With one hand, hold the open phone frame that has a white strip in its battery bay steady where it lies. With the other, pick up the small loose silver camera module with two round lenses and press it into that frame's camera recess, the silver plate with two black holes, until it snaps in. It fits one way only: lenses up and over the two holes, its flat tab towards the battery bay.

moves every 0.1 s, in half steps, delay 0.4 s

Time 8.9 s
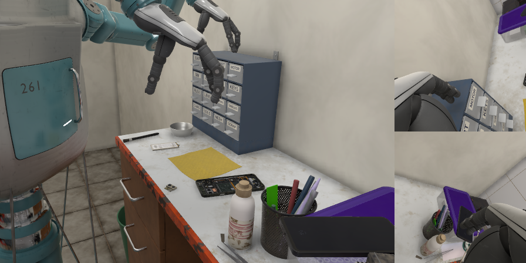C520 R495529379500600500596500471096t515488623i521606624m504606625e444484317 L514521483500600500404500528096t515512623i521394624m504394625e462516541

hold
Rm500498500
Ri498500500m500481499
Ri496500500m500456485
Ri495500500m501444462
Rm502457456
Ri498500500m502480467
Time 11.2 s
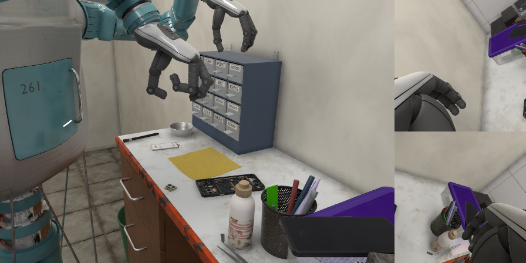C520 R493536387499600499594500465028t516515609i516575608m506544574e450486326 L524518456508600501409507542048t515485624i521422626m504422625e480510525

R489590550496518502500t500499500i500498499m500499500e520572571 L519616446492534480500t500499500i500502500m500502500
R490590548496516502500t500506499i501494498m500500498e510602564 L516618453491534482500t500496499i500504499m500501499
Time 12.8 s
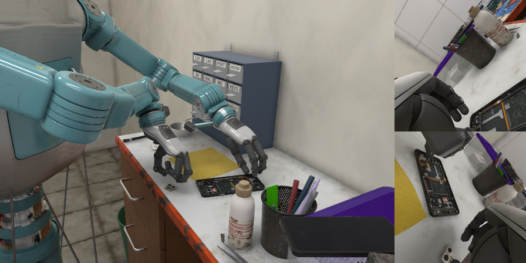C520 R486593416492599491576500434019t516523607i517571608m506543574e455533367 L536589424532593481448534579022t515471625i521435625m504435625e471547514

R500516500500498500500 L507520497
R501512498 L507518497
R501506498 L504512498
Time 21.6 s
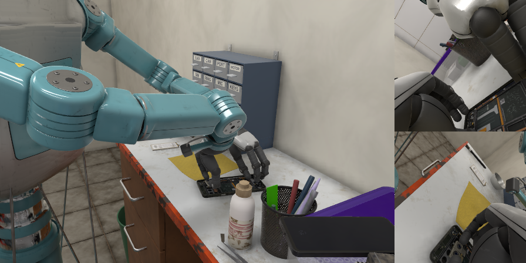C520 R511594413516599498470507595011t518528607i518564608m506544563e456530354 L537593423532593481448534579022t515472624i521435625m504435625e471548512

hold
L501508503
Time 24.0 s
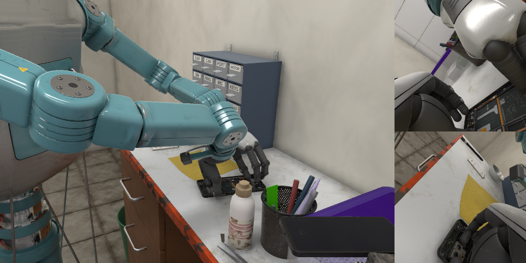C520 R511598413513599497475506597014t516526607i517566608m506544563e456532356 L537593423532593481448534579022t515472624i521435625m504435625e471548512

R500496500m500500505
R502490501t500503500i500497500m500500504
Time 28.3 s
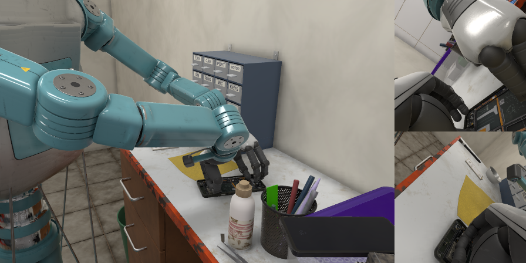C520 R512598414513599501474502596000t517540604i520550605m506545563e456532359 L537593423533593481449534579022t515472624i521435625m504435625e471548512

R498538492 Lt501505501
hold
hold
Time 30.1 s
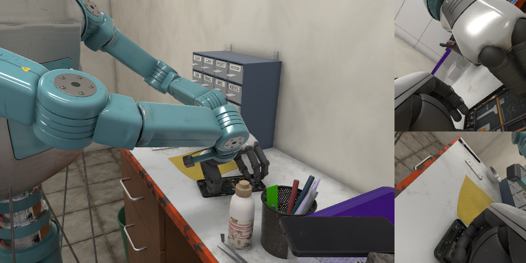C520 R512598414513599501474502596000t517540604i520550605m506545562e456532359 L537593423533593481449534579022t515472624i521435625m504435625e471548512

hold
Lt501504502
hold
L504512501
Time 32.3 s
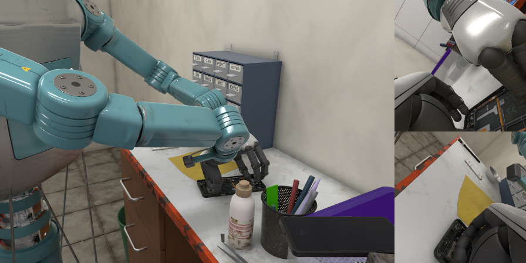C520 R512598414513599501474502597000t517540604i520550605m506545562e456532360 L537593423533593481449534579023t516472624i521435625m504435625e471548511

R507500490 L501508503
R504502493498500499500
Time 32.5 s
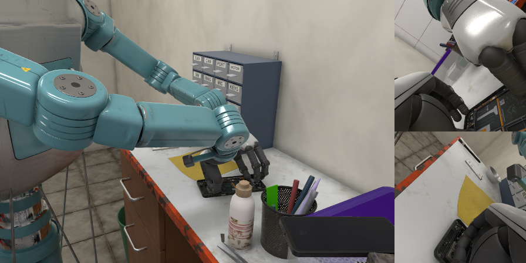C520 R512598414513599501474502596000t517540605i520550606m506545562e456532359 L537593422532593481448534579023t516473624i521435625m504435625e471549512

R502502497 L501508503t499503500
hold
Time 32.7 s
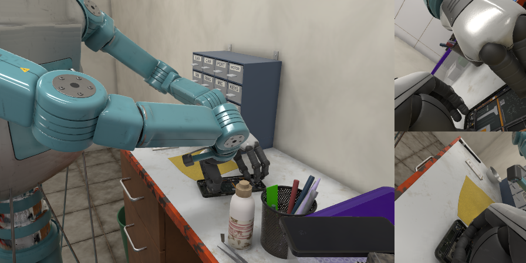C520 R512598413512599500474503597000t517540606i519550607m506545562e456532357 L537593422532593481448534579023t516473625i521435625m504435625e471549512

hold
R500500500 L501508503
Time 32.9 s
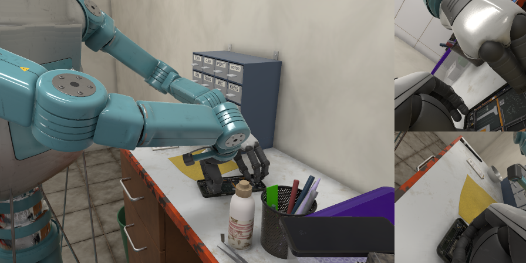C520 R512598412513599499474505596000t517540606i519550607m506545562e456532357 L537593422532593481448534579023t515472625i521435625m504435625e471548512

R500504500
R500512500t501503499i501498499m500501498 Lt499503501
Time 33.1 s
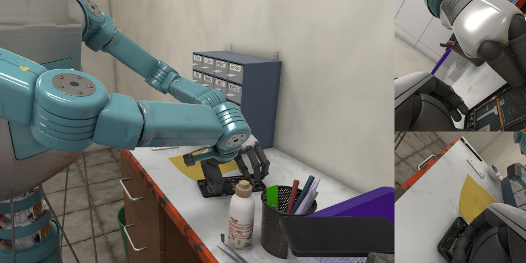C520 R513598411513599499474505596000t517540606i519550607m506545562e456532357 L537593423532593481448534579023t515472624i521435625m504435625e471548512

R502516501t500501500i501500500m500500501
R500522500t500500499m500499503
R498526499m500499505 L503510502
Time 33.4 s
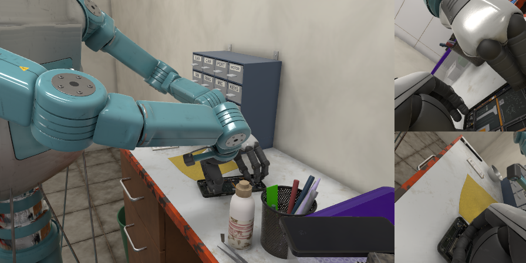C520 R513597411513599499474505596000t517540606i519550607m506545562e456532357 L537593423532593481448534579022t515472624i521435625m504435625e471548512

R499530497i499500501m500499504
R498532496t501506499i500497500
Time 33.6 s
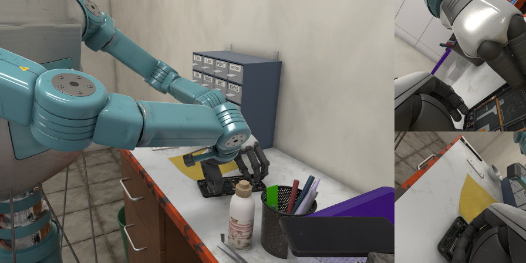C520 R513598412513599499474505596000t517540606i520550607m506545561e456532357 L537593423532593481448534579022t515472624i521435625m504435625e471548512

R498534496t501509497i500495499m500501500 L502508501
R501534496m500501498
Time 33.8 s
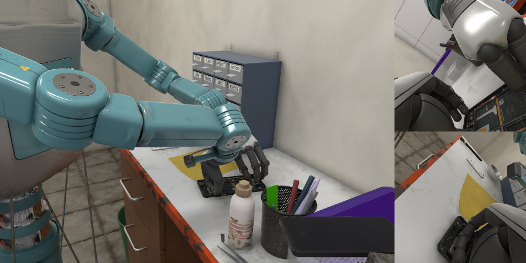C520 R513598412513599499474504596000t517539605i521550605m506544564e456532358 L537593423532593481448534579022t515472624i521435625m504435625e471548512

R499536494t501510497 L503510502
R501536496i501494499m500500497
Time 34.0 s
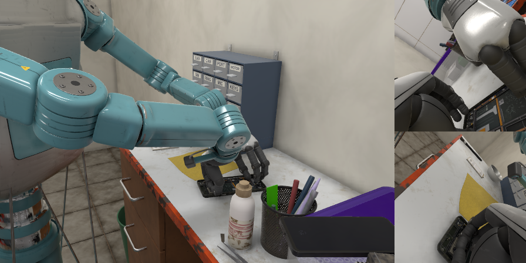C520 R513599412513599499474504596000t517538604i520549604m506544566e456532359 L537593423532593481448534579022t515472624i521435625m504435625e471548512

Lt500503501
hold
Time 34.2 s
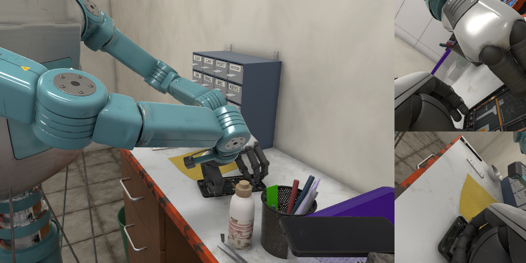C520 R513599412513599500474504596000t517538604i520549604m506544566e456532359 L537593423533593481448534579022t515472624i521435625m504435625e471548511

Lt501504501
R501536496t501508499i500496500m500501498
R501522496t501504501i500500502
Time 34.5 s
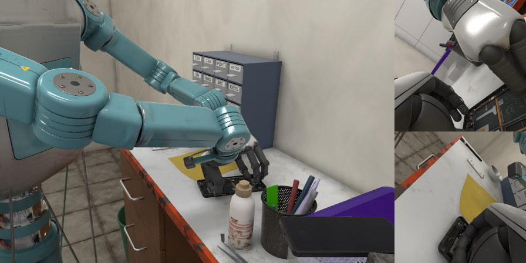C520 R513599412513599500474504596000t517538604i520549604m506545565e456532359 L537593423533593481449534579022t514472624i521435625m504435625e471549511

R501502496m500500501
R501482496t501503501i500500502m500499504 L503502502
R501462498m500499505 L502490501t500505500i500499500m500499500
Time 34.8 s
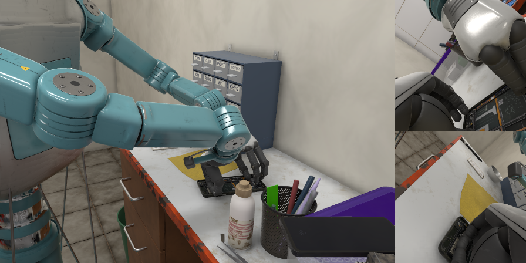C520 R513599412513599500474504596000t517538604i520549604m506545563e456532359 L537593423533593481449534579022t514471624i521435625m504435625e471549512

R493442496t500498501i500503501m500499504 L498468503t500511500i500493500m500493500
R479432491t499489502i498514501m500499505 L492444504t500513500i500488500m500488500
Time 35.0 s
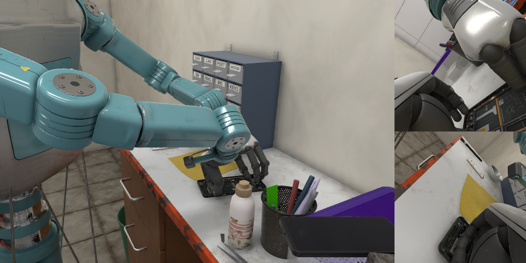C520 R513598412513599499474504596000t517538605i520550605m506546561e456532359 L537593423532593481449534579022t515472624i521435625m504435625e471549512

R466432482t498480501i497524501m500500506 L476432508i500487500m500487500
R458438477t498481501i497523500m500500506 L456426512
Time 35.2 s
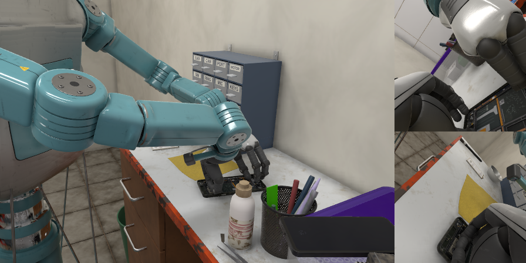C520 R513596411513599499474505596000t518539606i520551607m506545564e456531356 L537592423532593481448534579023t516473625i521435625m504435625e471548512

R463452480t499487500i498514499m500500505 L451438513
R474468485t499494499 L459458511
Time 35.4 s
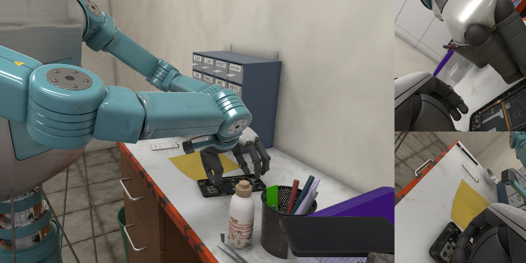C520 R512589411513599498474505596000t517538606i520552608m506544567e457529353 L537588423532593481448534579033t515479625i521431625m504431625e472547513

R487486491t500498499 L477480506
R495496497
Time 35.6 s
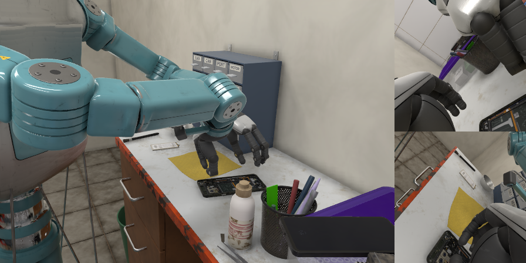C520 R508582409514599498474505596015t516526608i518568609m507544571e456526345 L534580424532593481448534579048t515485625i521422625m504422625e472545515

hold
hold
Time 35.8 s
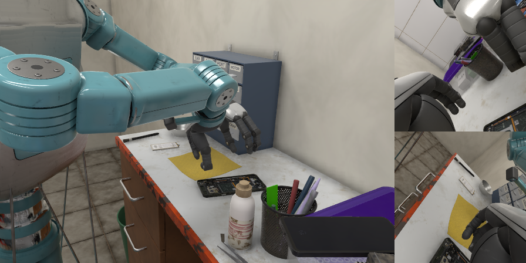C520 R504577407514599498474505596026t516518608i516576608m506544574e455524339 L528574425533593481448534579051t515487625i521420625m504420625e471543519

L500502500
hold
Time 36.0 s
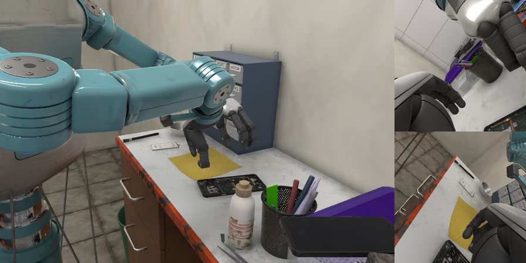C520 R503576406513599498474505596028t515517607i516577608m506544574e454523336 L527572426532593481448534579052t515487625i521420625m504420625e470542521

hold
hold
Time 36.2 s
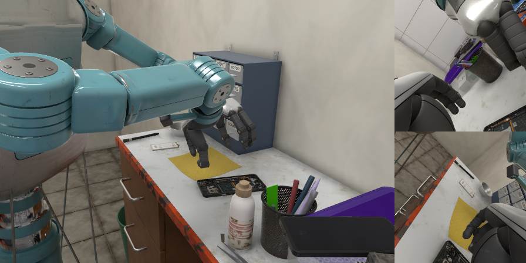C520 R503576406513599499474505596028t516517607i516577608m506544574e454523336 L526572426532593481448534579052t515487625i521420625m504420625e470542521

L500502500
hold
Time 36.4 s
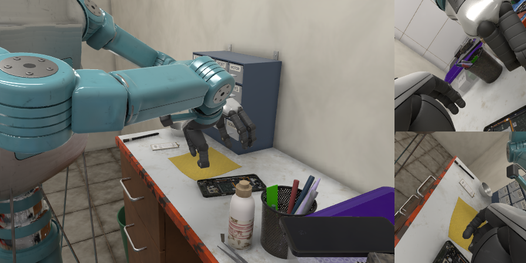C520 R503576406513599499474505596028t516517607i516577608m506544574e454523336 L526572426532593481448534579052t515487625i521420625m504420625e470542521

L500502500
hold
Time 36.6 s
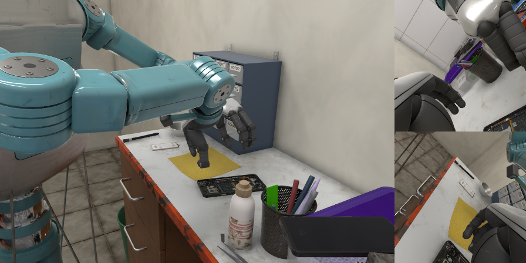C520 R503576406513599499474505596028t516517607i516577608m506544574e454523336 L526572426532593481448534579052t515487625i521420625m504420625e470542521

hold
hold
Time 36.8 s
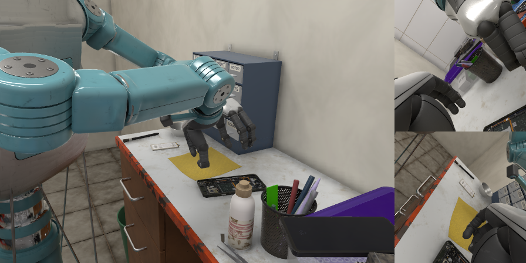C520 R503576406513599499474505596028t516517607i516577608m506544574e454523336 L526572426532593481448534579052t515487625i521420625m504420625e470542521

done
